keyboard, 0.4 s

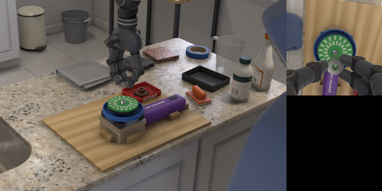R -27 663 1348, 0 100 0, -68 0 73, 19, tips 0 -22 177, 15 19 178, -15 20 178. Base. Camera 1784, 2 47 88, 100 -4 0

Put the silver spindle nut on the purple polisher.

> f5 w1 q2 x15
